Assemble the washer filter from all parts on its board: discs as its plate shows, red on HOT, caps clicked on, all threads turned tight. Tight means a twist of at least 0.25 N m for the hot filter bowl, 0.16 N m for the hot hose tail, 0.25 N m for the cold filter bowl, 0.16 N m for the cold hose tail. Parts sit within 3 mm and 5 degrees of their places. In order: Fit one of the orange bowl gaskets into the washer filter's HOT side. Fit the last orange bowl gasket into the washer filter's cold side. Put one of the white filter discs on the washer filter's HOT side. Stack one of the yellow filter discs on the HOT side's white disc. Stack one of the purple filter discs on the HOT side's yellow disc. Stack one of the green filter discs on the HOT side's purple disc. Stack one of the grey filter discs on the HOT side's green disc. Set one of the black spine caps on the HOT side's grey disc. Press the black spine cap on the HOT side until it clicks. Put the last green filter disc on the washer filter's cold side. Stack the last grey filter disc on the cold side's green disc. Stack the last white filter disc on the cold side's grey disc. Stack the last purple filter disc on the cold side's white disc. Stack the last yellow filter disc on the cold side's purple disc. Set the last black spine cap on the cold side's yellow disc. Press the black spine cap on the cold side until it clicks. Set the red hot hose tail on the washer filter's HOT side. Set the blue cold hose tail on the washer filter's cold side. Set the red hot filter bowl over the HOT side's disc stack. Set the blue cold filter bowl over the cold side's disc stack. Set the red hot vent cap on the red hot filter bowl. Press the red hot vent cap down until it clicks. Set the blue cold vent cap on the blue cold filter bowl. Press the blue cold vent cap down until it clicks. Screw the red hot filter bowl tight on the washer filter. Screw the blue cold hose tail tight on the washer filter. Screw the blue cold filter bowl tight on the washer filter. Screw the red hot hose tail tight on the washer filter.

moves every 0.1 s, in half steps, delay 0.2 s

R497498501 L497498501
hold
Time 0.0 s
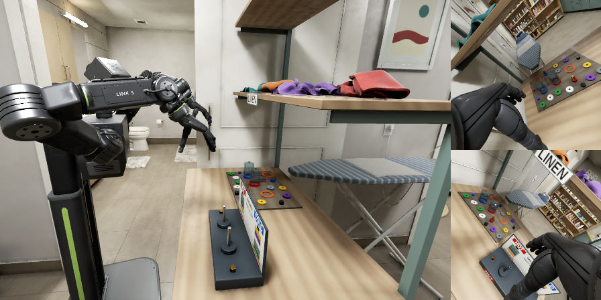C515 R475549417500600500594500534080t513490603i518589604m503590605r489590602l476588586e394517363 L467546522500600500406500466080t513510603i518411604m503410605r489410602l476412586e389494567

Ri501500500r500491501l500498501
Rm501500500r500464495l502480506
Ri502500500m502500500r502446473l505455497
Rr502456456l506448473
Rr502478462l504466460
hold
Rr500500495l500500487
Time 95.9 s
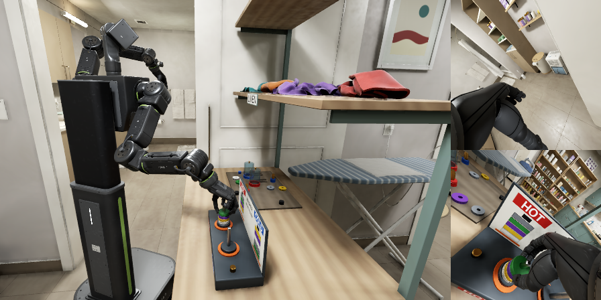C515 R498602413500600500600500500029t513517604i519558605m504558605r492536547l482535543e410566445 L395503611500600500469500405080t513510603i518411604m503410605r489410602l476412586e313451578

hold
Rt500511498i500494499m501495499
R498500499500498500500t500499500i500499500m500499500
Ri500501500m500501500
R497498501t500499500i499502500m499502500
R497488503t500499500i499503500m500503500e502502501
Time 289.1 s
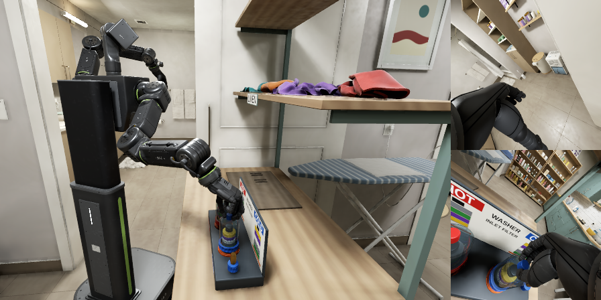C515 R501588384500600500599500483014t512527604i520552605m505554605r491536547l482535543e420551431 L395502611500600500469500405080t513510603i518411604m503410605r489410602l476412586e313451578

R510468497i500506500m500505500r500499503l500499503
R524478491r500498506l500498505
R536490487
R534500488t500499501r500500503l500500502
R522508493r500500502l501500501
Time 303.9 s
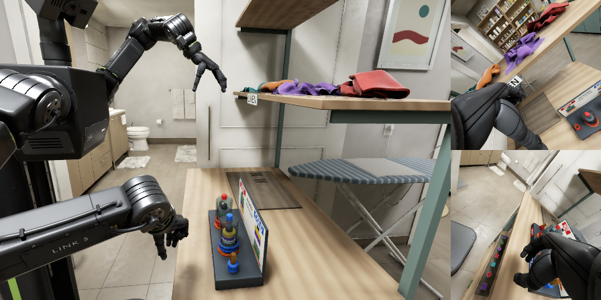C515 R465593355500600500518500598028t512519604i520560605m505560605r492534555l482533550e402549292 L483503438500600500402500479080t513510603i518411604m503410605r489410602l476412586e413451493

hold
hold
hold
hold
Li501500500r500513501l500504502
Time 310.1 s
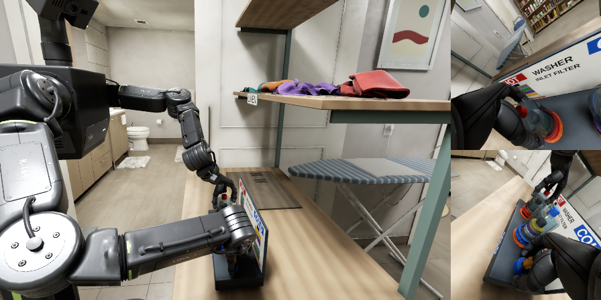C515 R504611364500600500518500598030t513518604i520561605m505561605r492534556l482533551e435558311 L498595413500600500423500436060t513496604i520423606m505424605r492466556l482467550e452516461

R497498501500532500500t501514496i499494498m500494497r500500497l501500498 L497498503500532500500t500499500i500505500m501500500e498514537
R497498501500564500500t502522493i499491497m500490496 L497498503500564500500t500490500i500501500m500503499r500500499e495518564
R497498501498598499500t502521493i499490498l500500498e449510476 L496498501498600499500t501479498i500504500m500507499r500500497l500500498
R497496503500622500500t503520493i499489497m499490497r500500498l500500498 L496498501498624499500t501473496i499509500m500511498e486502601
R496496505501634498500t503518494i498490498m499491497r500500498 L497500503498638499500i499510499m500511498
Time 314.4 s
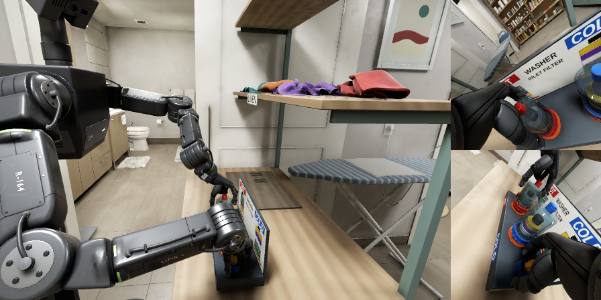C515 R504612365500600499526501597041t513513604i520566605m505566605r491535554l482533549e431564315 L497595413499600499418499443068t513501604i520420606m505420606r491466554l482467549e452519464

hold
Rr500499501 Lr500501501
R497498501
hold
hold
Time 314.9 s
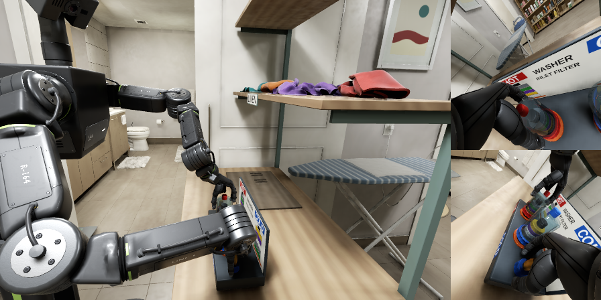C515 R504611365500600500517500599041t513513604i520566605m505566605r491534555l482533550e434562315 L498595413500600500423500436068t513501604i520420606m505420606r492466556l482467550e452517461

hold
hold
L499498504
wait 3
Lt500499500
Rt500506500i500494500m500494500 Lt500494500i500505500m500506500
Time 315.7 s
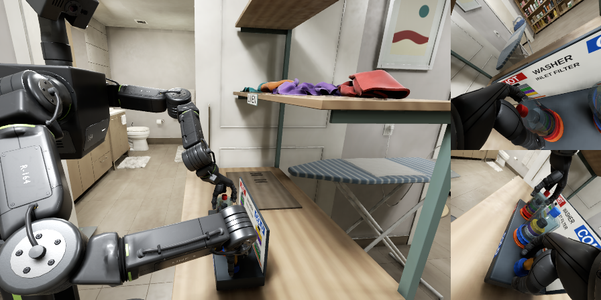C515 R504611364500600500517500599041t513513604i520566605m505566605r491534556l482533550e434562315 L498595414500600500423500436068t513501604i520420606m505420606r492467556l482467550e452516461

Rt500512500i500488500m500488500e506492494 Lt500488500i500511500m500511500
Ri500488500m500488500 Lt500488500i500511500m500511500
R497498501500506500500t500505500i499497500m500495500e505486487 L497500501500504500500t500495500i500510500m500510500
R497498501500532500500t500505499i499498499m500498499r500500499 L497500501500532500500t500495500i500501500m500501499r500500499e498514531
R497498501498564499500t501514496i499495498m499494497r500500497l500500498 L497500501498566499500t501485499i499504500m500504499r500500498l501500498e495518562
R496500501498598499500t502522492i499490497m499489495l501500498e445512475 L496498499498600499500t502475497i499508500m500508498r500500497
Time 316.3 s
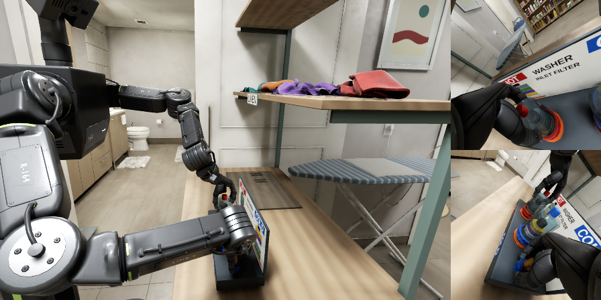C515 R504611365500600500521500598023t513521605i520556605m506558606r491534555l482533550e434561313 L498595414500600500421500439052t513494605i520429606m505430606r492467556l482467550e452517462

R497498501501620498500t501513496i499494498m499492497 L497500501498624499500i499510499e488500602
R497498501501634498500t501513496i499494498m500490496r500500498l501501498e433552515 L497498501500636500500t502475496i499514499m500513498r500500498l501500498
R499498502501640496500t502515495i499493498m500488496r500500498 L497500501500642500500r500500498e477502598
R498496499501640496500t502517494i499491497m500488495r500500498l500500498 L496500501500642500500r500500498l500500498
R498496499501638496500r500500498l500500498 L493500502498638499500r500500498l500500498e486492552
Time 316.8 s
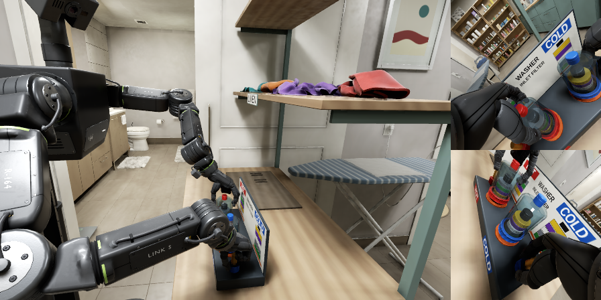C515 R504612365499600499583501555019t512524604i520555604m505558605r492534552l482533547e422567312 L498595414499600501401499514049t513491605i519428606m504429605r492467552l483467547e450516480

R496496499499618497500t502519493i498489497m500486495r500500498 L496500501496616499500
R497496497499594497500r500500498l500501498 L496498501496590499500m501513497r500500498l500500498e501482503
R497494497498572499500e488542602 L498498499497568497500e499506504
R500492500499560497500e472550660 L498498499499558497500
R496496499498556499500t500520493r500501499l500501499e465548699 L496498499498556499500r500499499l500499499e489562513
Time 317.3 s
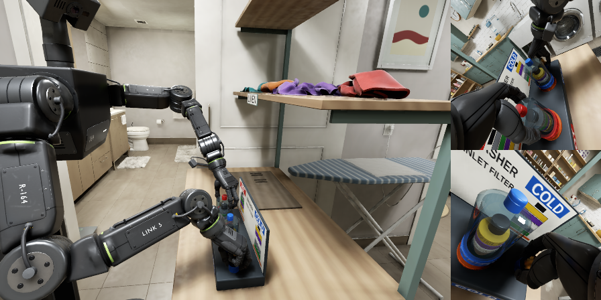C515 R505611365500600501598500482019t514524604i520554605m506557605r492534549l482534544e416580330 L498595414500600501438499579049t512490605i519428606m504429605r492467549l482467544e448513486

R492498499499544502500e472532672 L494498500498544499500
R490498499e489512606 L494498500498528499500
hold
R491496497497504501500t499520493r500501499 Lr500499499l500499499
L494498500500502500500
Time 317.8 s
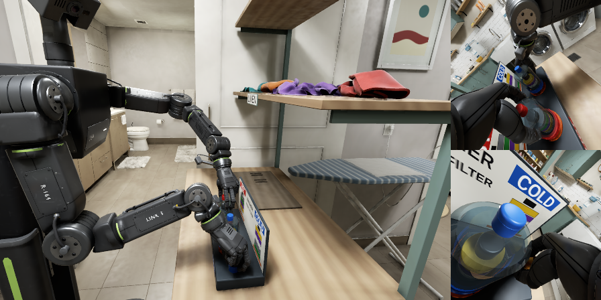C515 R505612365500600501590500457018t514524604i520554605m506557605r492534548l482535543e411586357 L498595414500600500461500592049t513491605i519428606m505429605r492466548l482466543e447521488

L494498500
hold
Lt501476495r499499499
Rt499513496i499493498m499491497 Lt501484498i500509500m500508499r500499500
R494498498499496502500t500503499i500498499m500498499 L494498500500496500500t500496500i500502500m500502500r500500501
R494498498499486502500t500499500i500501500m500501500 L494498500500486500500t500501500i500499500m500499500r500501500
R496498499500460500500t500499500i500501500m500501500e503498448 L496498501502460501500t500501500i500499500m500499500e506470496
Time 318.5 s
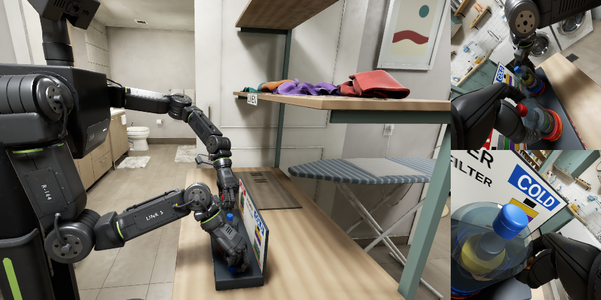C515 R504611365501600500590500456019t514524604i520554605m506557605r492535547l482535543e411586358 L498595414500600500462500592050t512491605i520428606m504429605r492464547l482465543e447521488

R496498499500436500500t499498500i499502500m500501500e504490402 L494500500502436501500t501502500i500498500m500498500e502480501
R498498499500414500500t499498500i499502500m500502500 L494500498502416501500t501502500i500498500m500498500e495512509
R498498499499394502500t499493500i499507500m500506500r500500501l500500501 L496500499501396498500t501508500i500493500m500494500r500500502l500500501
R497500501499380502500t498489500i500510500m500507500r500500503l500499503 L502498501499378497500t500508500i500492500m501493500r500501503l501502504
R497500501501370503500t498491500i500507500r500499503 L506494502498368495500i500495500r500501506l500501503
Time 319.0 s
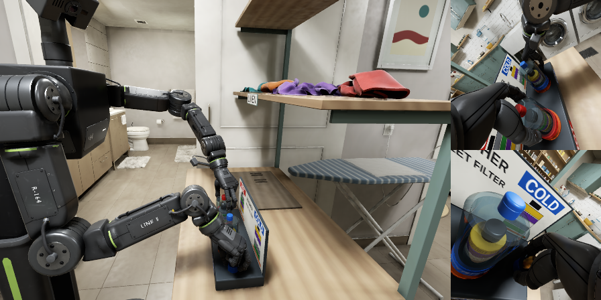C515 R504611364501600500599499489025t515521604i520558605m506560606r492535547l482535543e411584341 L497595413498600501433498574057t512494605i520424606m505424605r492465547l482465543e447521489

R496498499502368501500t499496500r500499506l501498504 L504494499498364495500i500500499m501499500l501502505e510542442
R497496497502366501500r500499504l500500503 L501494498499364496500i500503500m500502500e520516418
R499496497504366501500r500499504 L499496497501364496500r500500503l500501503e531478392
R499496497504366501500r500500502l500500501e598424449 L496498499503364499500i500501500r500500502e536440366
R501494498504382501500l500500501e597424464 L497498501503380499500l500500501e531418362
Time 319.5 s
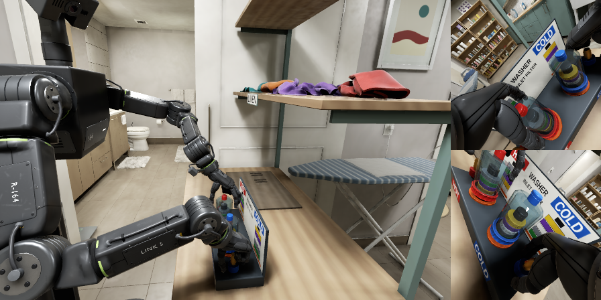C515 R504612365500600498572501569041t513512604i520566605m506566606r492534554l482533548e422572320 L498595414499600499400499495069t512501605i520420605m505419605r492467553l482467548e448528479

R499492496504420499500l501499502 L499494504503416497500
R498494495503458499500l500500501
Ll500500501
hold
Rl501500500
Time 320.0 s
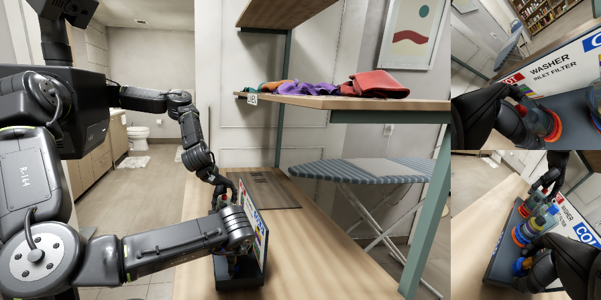C515 R504611364500600500519500598041t513512604i520566605m506567606r492534555l482533550e433563315 L498595413500600500423500437068t512501605i520421605m505420605r492467555l482467549e452517462

Rt500502500i500498500m500498500 Li500502500m500501500
Rt500507500i500493500m500492500e507494498 Lt500494500i500507500m500507500
R497498501500498500500t500512500i500488500m500487500 Lt500489500i500512500m500512500
Rt499511500i500488500m500488500e511486493 L497498501i500512500m500512500
R497498501500502500500t500509500i500494500m500494499 L497498501500502500500t500490500i500501500m500505500
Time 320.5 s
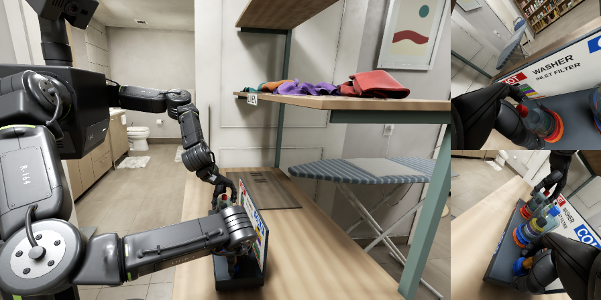C515 R504611364500600500518500598033t513516604i520562605m506562606r492534555l482533550e434562314 L498595413500600500423500436061t512499605i520425605m505424606r492467555l482468550e452517461

R497498501500526500500t500501500i500499500e491490482 L497500501499526502500t501496500i500503500m500502499e498506523
R498498499500558500500t501510497i499496498m499494497r500500499l500500499 L496500501500558500500t501486499i499507499m500506498r500500498l501499498e496514554
R497500501500592500500t502519494i499491497m499489496r500500497l500500498 L497498501500594500500t501478497i499513499m500511497
R497498501500618500500t502523492i498488496m499487495 L497498501498620499500t501477497m500512498r500500497e489498600
R497498503501632498500t502521493m499487495l500500498e434544507 L497498501498636499500t501476496i499515499m500514498l500500498e483496604
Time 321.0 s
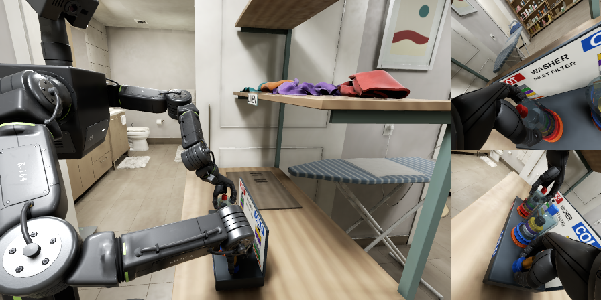C515 R504611364500600500534500594021t513522604i520555605m506556606r492534555l482533549e431561311 L498595413500600500414500450051t513492605i520429605m505429605r492466554l482467549e452518467

R497498503501638498500t502522492i498488496m499486494r500500498l500500498 L496498501498642499500r500500498e478496600
R499496502501640496500r500500498e444582576 L495498502500644500500r500500498l500500498e480494582
R500496500501640496500r500500498l500500498 L493500502500640500500t501476496r500500498l501500498e485488556
R498496499499620496500 L495498502498618499500
R496496499499590497500m500487495r500500498l500501498 L496498501496588499500t501478496i498516498m501515497r500500498l500500498
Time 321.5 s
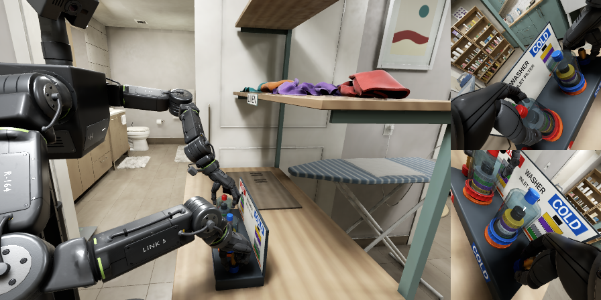C515 R504612365499600500594501533019t512523604i520554605m505555605r492534551l482533546e419572318 L498595413499600501408498538049t512491605i520429605m504429605r492467551l482467546e448517485

R496496499498564499500 L497498501496562499500
R497496501500550500500i499490497r500501498l500501498e497530569 L497498501498548499500e499506502
R501492503501544498500t501516495i499493498m500490496e489536600 L497498501498542499500
R501492503501542498500l500501499e468548671 L497498503500542500500t503477496r500499499l500499499
R497496503498540499500t501518494i498493498r499501499e469540675 L497498503500540500500e489558513
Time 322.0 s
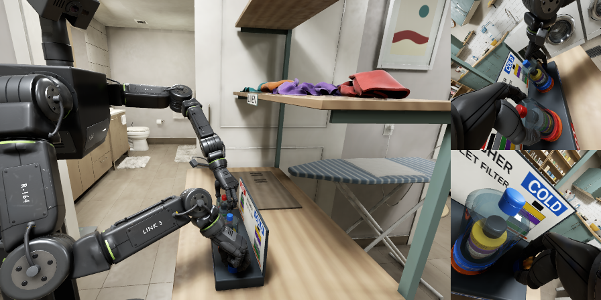C515 R504612364500600501597500477019t513523604i520554605m505555605r492534549l482534544e416581334 L498595413500600500442500582050t511492604i520429605m505430605r492467549l482467544e448515486

R493498502497530501500t502522493i498492498m499490496 L495498502500532500500
R491498501497518503500t503524492m499489496
Ri498490497m499487495r500501499 Lt502476496r500499499l500499499
Ri498488496m499486494
hold
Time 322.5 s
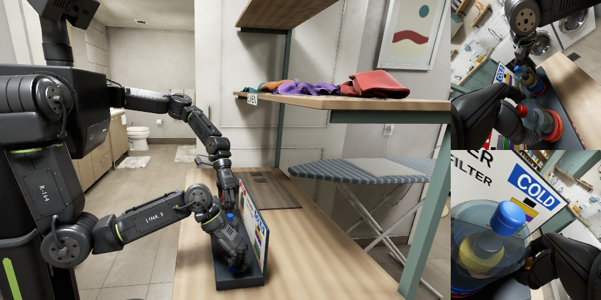C515 R505612364500600500590500457019t513523604i520554606m506555606r491535547l482535543e412586356 L498595413500600500462500592049t513492604i520429605m505430605r492466548l482466543e447522488

hold
R496496501500496500500t501514496i499493498m500491497 L495498502499496502500t501485499i499509500m500508499
R496496501500490500500t500502500i500499500m500499500 L495498502499490502500t500498500i500502500m500502500
R496496501500466500500t500499500i500501500m500501500 L494498504500466500500t500501500i500499500m500499500
R496498501500440500500t500499500i500501500m500502500e502490416 L492498504502440501500t500501500i500499500m500499500e504468499
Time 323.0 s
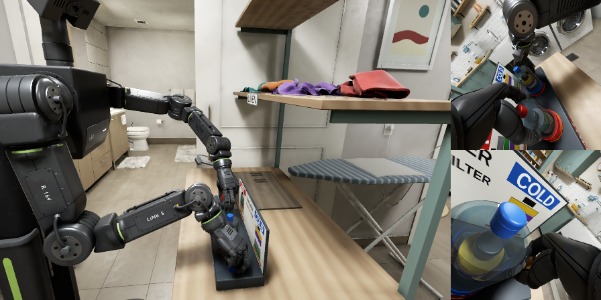C515 R505612364500600500590500457019t514523604i520555606m505555606r492536547l482535543e411586356 L498595413500600500461500592050t512492605i520429605m505430606r492465547l482465543e447522488

R496498501500418500500t500498500i500502500m500502500 L493500502502418501500t501502500i500498500m500499500e498498506
R496500501500398500500t499498500i500502500m500502500 L496500501499398502500t501503500i499499500m500499500
R497500503501382503500t499493499i500507499m500507499r500499502l500499502 L499500502498380499500t501508500i499494500m500495500r500500501l500501502
R497500503501372503500t499492500i499510499m500509499r500499503 L503496503497368497500i499492500m500493500r500501503l500501503
R497498501502368501500i500508499m500507499r500497504l501498505 L504494501499362496500t500505500i499492500r500501506l501502505e508548448
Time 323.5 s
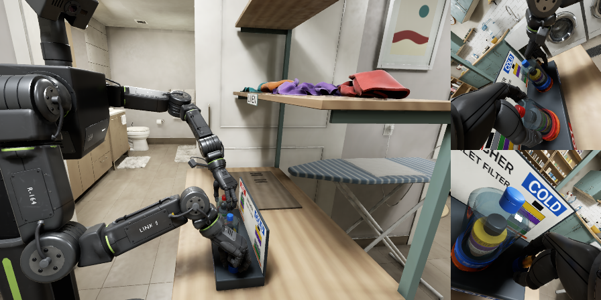C515 R504612364500600499600500501026t514520605i520559606m505559606r492536547l482535543e412583337 L497596413498600501425498566058t513495605i520425605m505424606r492465547l482465543e446523489

R496496499503366499500i500503500m500503500r500499505l500499503 L502494501499362496500i500498500m500498500l500501503e515530425
R499494497504366499500l500500503 L501496498501362496500i500502500m500501500l500500503e527492397
R499494497504366499500r500500503l500500501e590430453 L499498497501364498500r500500502l500500501e534450372
R500494500504376499500i500499500l500500501e597426466 L498498499503374497500i500502500r500500502l501501502e532418359
R499494497504410499500r500500502l500500501 L499494504503410497500m500501500l501501502e522426389
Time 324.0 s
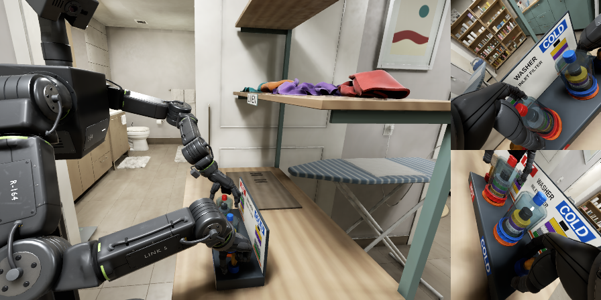C515 R504612365500600499561501579041t513512605i520567605m505566605r492534553l482534548e425570318 L498595413499600499402498480070t513501605i520419605m505419606r492466553l482466548e449526475

L498492506503448497500l500500501
L498492506l500500501
R497496503500494500500l501499501
R497496503
Rt500501500m500499500
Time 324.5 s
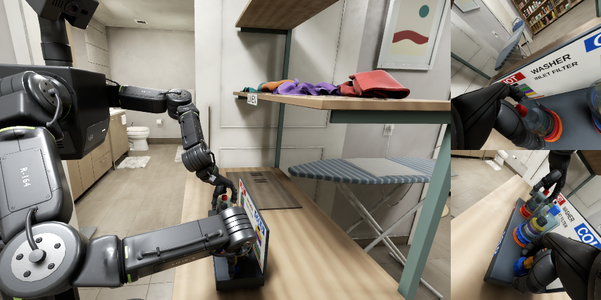C515 R504612364500600500518500598041t513512605i520566605m505566606r492534555l481534549e434563315 L498595413500600500423500436068t513501605i520420605m505420606r492466555l482467550e452517461

Rt500506500i500494500m500493500e506492496 Lt500494500i500506500m500505500
Rt500512500i500488500m500488500 L498500499500498500500t500489500i500511500m500511500
Rt500512500i500488500m500487500e508486490 L497498501t500488500i500511500m500511500
R497498501t500510500i500495500m500494500 L497498501500500500500t500489500i500510500m500511500
R497498501500520500500t500500499i500497500m500498499e494490485 L497498503500522500500t500495500i500502500m500501499e499508521
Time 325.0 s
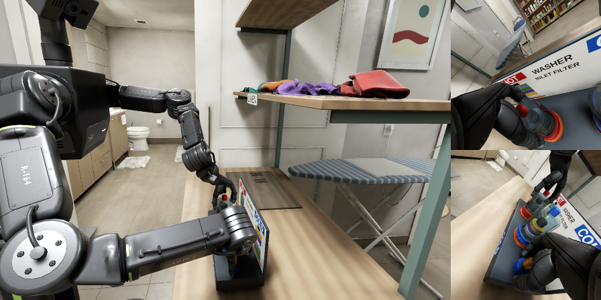C515 R504611364500600500517500598026t513519605i520558605m505558606r492534555l482533550e434562315 L498595413500600500423500436054t513494605i520428605m505427606r492466555l482467550e452517461

R498500499500550500500t500510497i499496499m500494497r500500499 L497498501500552500500t501486499i499506500m500504498r500500498l500500498e496518556
R497500501500586500500t501519494i499492498m500490496r500500497l500500498 L497498501500588500500t501476496i499510499m500508497l501500498
R497500501500614500500t503524491i498489496m499487494 L497500503500616500500t501477497m500509498r500500497
R497498501501630498500t503523492l501500498e433538504 L497498501498632499500t501475496i499515499m500512498l501500498e484496602
R497498501501638498500i498488496m499486494r500500498l501501498 L497498501498640499500m500513498r500500498
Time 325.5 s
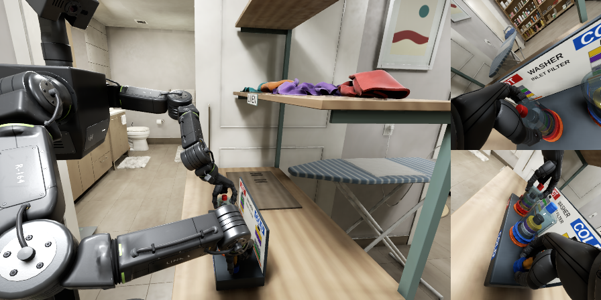C515 R504612364499600499545501590020t512523604i520555605m506556606r492534554l482533549e429562310 L498595413499600500408500460050t513492605i520428605m505429605r492466553l482467548e451518471

R499498502501640496500r500500498 L496498501498642499500r500500498l500500498e479496586
R498496499499640496500t503522492m500486495r500500498l500500498 L493500502500642500500r499500498l500500498e482490564
R498496499499624496500 L495500502498624499500
R496496499499594497500r500500498l500500498 L495498502497594497500i499516498r500500498l500500498
R496496499498566499500 L497498501497564497500
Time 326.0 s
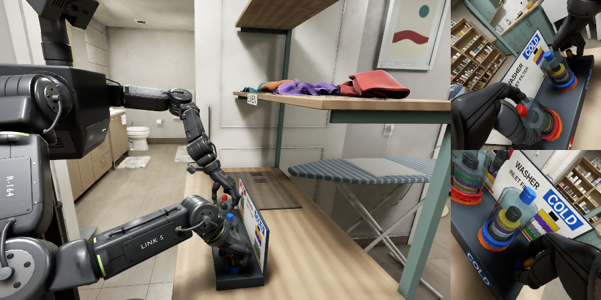C515 R504612365499600500598501519019t513523604i520554605m505556605r492534551l482533546e417575322 L498596414498600502414498552049t512490605i519428606m504428605r492466550l483467546e448516486

R496496499500548500500t501519493i499491497m500488495r500500498l500501498e497526563 L497498501499546497500e501496498
R496496499500540500500t501521493i499489497m500487495r500501498 L497498501498538499500r500499499l500499499
R503490503501536498500t501522492i498488496e488532597 L496498501500538500500
R499494502498536499500m499486494l500501499e470542665 L496498501500538500500
R496496501498536499500i498489496r500501499e471536670 L496498501500538500500e490556511
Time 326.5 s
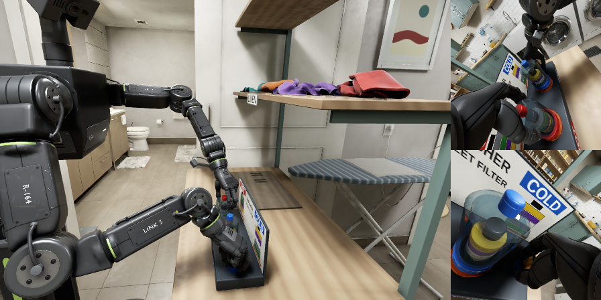C515 R505612365500600501597500475019t514523604i520555605m506556606r492534548l482534544e416582335 L498595414500600500444500583049t513491605i520428605m504429605r492466548l482467544e448515486

R492498499497528501500t503524492i499491497m499488495 L495498502498528499500i499515498r499499499l500499499
hold
L494498500500508500500
L494498500
Rt501522492i498488496m499486494r499501500
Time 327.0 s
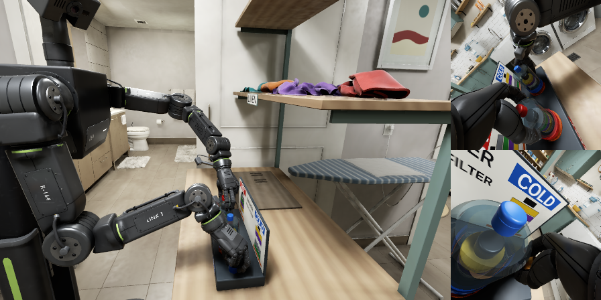C515 R505612365500600500590500457019t514523604i521554605m505556606r492535547l482535543e411586357 L498595414500600500461500592049t512491605i520428605m504429605r491465547l482465543e447522488

hold
R494498500500500500500
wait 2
R496498501499496502500t500514496i498493498m500491497 L495498502500496500500t501485499i500509500m501508499
R496498501499490502500t500502500i500499500m500498500 L495498502500490500500t500498500i500502500m500501500
R496498501499466502500t500499500i500501500m500501500 L495498502501466498500t500501500i500499500m500499500
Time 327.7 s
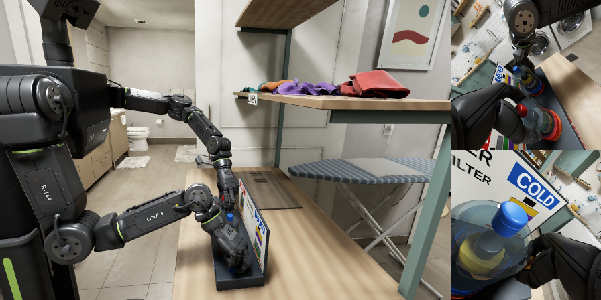C515 R505612364501600500590499456019t514524604i521555605m505556606r491536547l482535543e411586357 L498596413500600500462500593049t512491605i520429605m504429605r491465547l482465543e447522488

R496498501500440500500t500499500i500501500m500501500e503490412 L493500502500440500500t500501500i500499500m500499500e504470499
R496498501500418500500t500498499i500501499m500502499 L494500500500418500500t501502500i500498500m500499500e498500506
R496500501502398501500t499498500i500501500 L494500498500398500500t501503500i499498500m500499500
R497500503501382503500t499493500i500506499m500507499r500499502l500499502 L500498500499382497500t501508500i499494500m500495500r500500501l500500501
R497500503501372503500t499492500i499509499m500509499r500498503l500499503 L503496503499370496500t500508500i500493500m500494500r500501503l500501503
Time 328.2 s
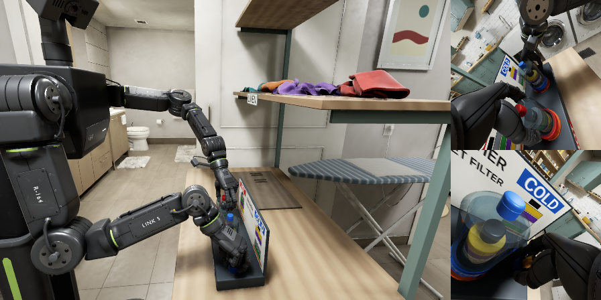C515 R504612364500600499599500486025t515521604i521559605m505558606r491536547l482535543e411584342 L497596413499600501435498576055t512493605i520425605m505425605r491465547l482465543e447520488

R497498501502366501500t499493500i499508500r500498505l501498503 L505494504498364495500t500506500m500494500l501502504e507550449
R496496499502366501500t499496500i499504500m500503500l501499504 L502494501499364496500i500499500m500499500r500501505l501501504e515530425
R497494497504366499500i499500500l500500503 L499496497501364498500i500502500e527492397
R498494499504366499500r500500502l500500503e593424445 L497498497501366498500r500500504l500500503e534450372
R498494499504376499500i500499500e599420458 L498496499503374499500r500500502l500500501e532418359
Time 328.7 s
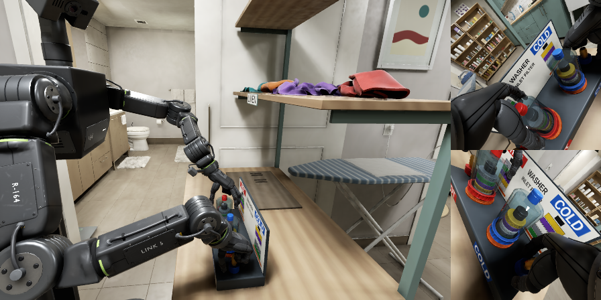C515 R504612365499600498575502567041t513513604i520567605m505567605r491534552l482533547e421573320 L498596414499600499400499498070t512501605i520419605m505418606r491466552l482467547e448529479

R499494497504412499500r500500502 L499494502503410497500r500500502l500500501e521430391
Rl501500501 L499492504503448497500l500500501
R497494497502480501500r500500502
hold
hold
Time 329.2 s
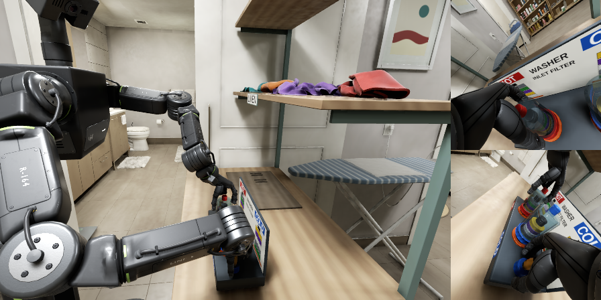C515 R504612364500600500519500598041t513512604i520566605m505567605r491534554l482533550e434563315 L498596413500600500422500437069t512502605i520421605m505420606r491466555l482467549e452518462

Rt500501500 Lt500501500
R500500500t500506500i500494500m500494500e506490496 Lt500495500i500506500m501506500
Rt500512500i500489500m500488500e508486494 Lt501490500i500511500m501511500
Rt500512500i500489500m500488500 Li500512500m500511500
R497498501500506500500t500505500i500495500m500495500e504488489 L497498501500506500500t500490500i500509500m500511500
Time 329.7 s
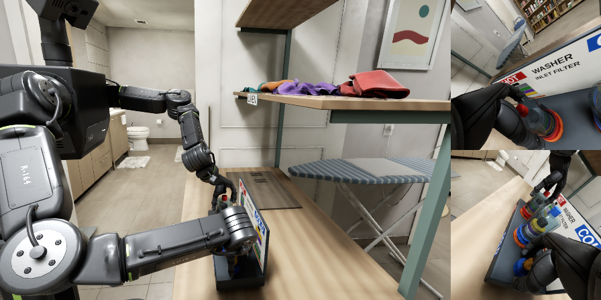C515 R504612364500600500517500598036t513515605i520563605m505564605r491534556l482533550e434562314 L498595413500600500423500436064t512500605i520424605m505422606r491466555l482467550e452518461

R497498501500532500500t500504499m500498499r500500499 L497500501500532500500t500501500i500501500m500501500e498512531
R496498501500564500500t501512496i499497499m500495497r500500497l500500498 L497498501500564500500t500492500i500504500m500504499r500500499l501500499e495516562
R496498501500598500500t502519494i498493498m500491496 L496498501500600500500t501482498i499508499m500507498r500500497l501500498
R495498502501620498500t502518494i498492497e437528487 L496500501500624500500t501476497i499512499m500511497e486500601
R496498505501634498500t503518494i499490497m499490496r500500498l501500498 L496498501500638500500i499512499l501500498
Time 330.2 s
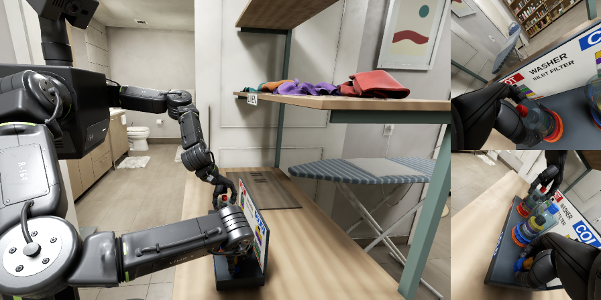C515 R504612364499600500536501593021t512523604i520557605m505557605r491534554l482533549e431560310 L498596414500600500412500452052t513494605i520429605m505429606r491466555l482467549e452519468

R497496503501640496500r500500498 L496498501498642499500t501476496i499515498m500514497r500500498l501500498e481494593
R497496501501640496500r500500498l501500498 L495498502498642499500r500500498e480492578
R497496501499636496500r500500498l500500498 L493500502497636501500r500500498l500500498e484486554
R498496499499612497500e475566602 L495498502498610499500r500500498l500500498
R496496501499580497500r500500498l500500498 L496498501496578499500
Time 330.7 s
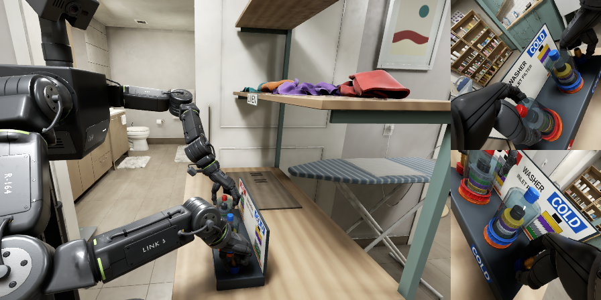C515 R504612365499600500596501530020t512524604i520556605m504557605r492533551l483533546e419572318 L498596413499600501409499542050t512491605i520429605m505429605r492466551l483467546e448517485

R496496499498554499500 L497496501497550497500t503478496i499517498m500516497r500499498l500499498
R496496501498540499500e501526553 L496496501498536499500
R497496501498534499500 L496498501500532500500e496516505
R501490504499532497500i498490497r500501499l500501499e494528572 L496498501500532500500m500514497r500499498l500499499
R504488506499532496500e472546655 L493498502500532500500
